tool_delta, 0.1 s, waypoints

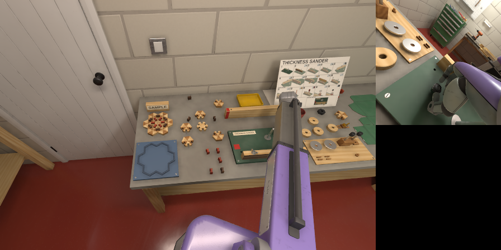R 536 801 517, 0 100 0, 28 0 -96, 13, tips 18 25 104, 17 70 105, 6 36 87, -8 31 78, -18 32 71. Base. Camera 831, 0 80 60, 100 0 0

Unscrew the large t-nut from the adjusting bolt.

R499499500500500500492t500503500i501492499m500500499r500500500l500500500 B500500500
